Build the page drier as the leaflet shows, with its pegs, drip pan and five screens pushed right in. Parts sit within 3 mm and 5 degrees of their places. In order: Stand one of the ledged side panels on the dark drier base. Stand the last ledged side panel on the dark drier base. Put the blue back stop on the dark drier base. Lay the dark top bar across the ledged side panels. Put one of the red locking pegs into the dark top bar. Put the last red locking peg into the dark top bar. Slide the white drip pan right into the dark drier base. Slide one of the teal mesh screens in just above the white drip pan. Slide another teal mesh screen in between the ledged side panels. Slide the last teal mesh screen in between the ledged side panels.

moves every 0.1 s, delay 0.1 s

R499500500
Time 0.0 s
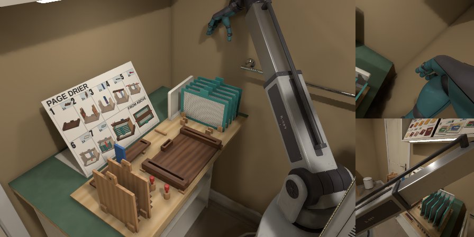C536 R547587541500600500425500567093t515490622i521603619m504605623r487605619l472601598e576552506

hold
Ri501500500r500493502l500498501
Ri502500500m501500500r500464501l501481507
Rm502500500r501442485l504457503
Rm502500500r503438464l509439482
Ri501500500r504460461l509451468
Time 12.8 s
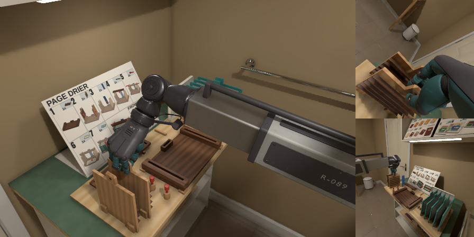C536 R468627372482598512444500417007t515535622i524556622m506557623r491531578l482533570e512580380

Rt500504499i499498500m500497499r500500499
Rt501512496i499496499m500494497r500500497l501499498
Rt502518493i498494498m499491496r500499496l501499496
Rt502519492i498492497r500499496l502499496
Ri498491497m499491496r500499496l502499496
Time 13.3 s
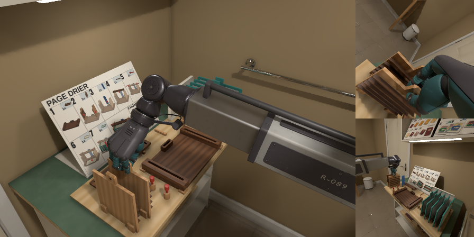C536 R468627372482598512444500417003t515537622i524555621m506555623r492531576l482532567e512580380

Rr500499496l502500496
R500498501t502517493r500499496l501499496
R500488501i498492497r500499496l501499496
R501475501500501500500r500499496l500499496
R504468499499508498500
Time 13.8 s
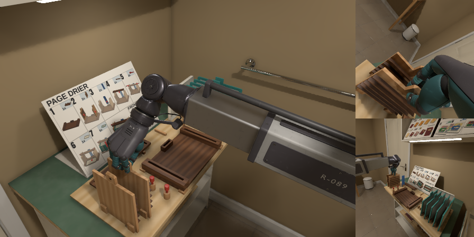C536 R468624372482598512444500417003t515537622i524555621m506555623r492529571l484530561e512576379

R508468496497517496500r500499496
R511471499498525495500r500499496l500501498
R513474506500529494500
R514478515503532494500
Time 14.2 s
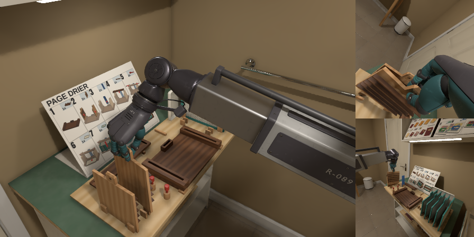C536 R472611371491599513424502435003t515537622i524555621m506555623r492528567l483530558e517566374

R515483521504532495500r500501497
R515489526506532495500
R514493530506532495500
R513496533507532496500
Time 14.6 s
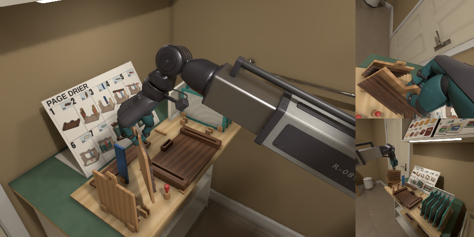C536 R478605380506598520404511476003t515537622i524555621m506555623r492528565l483531557e523560370

R514499534507532496500
R515501535508532497500
R515502535508532497500
R516502534508532498500
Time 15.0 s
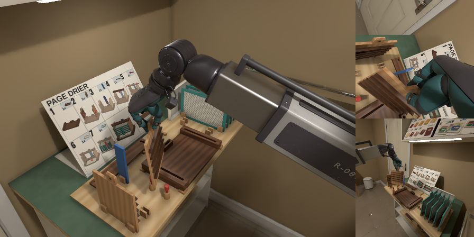C536 R484605392519596522403515516003t515537622i524555621m506555623r492528565l483531557e523559370

R516502533509532499500
R517502532510532499500
R518503532510532500500
R518504531510531500500
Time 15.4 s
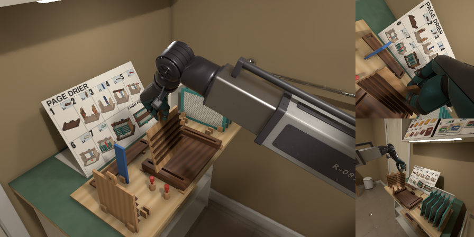C536 R491605405530593521421512560003t515537622i524555621m506555623r492528565l483531557e522561370

R519505531511531500500
R518505531512531501500
R519506531513531501500
R519506530514530502500
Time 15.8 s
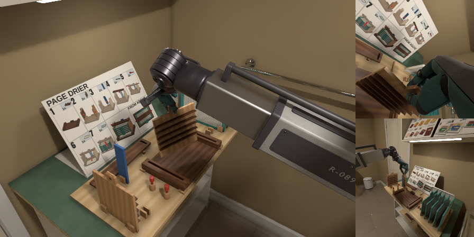C536 R499607417536591519455499589003t515537622i524555621m506555623r492528565l483531557e518566374

R519505529514530502500
R519505528515529502500
R520506528516529502500
R519507526516529502500
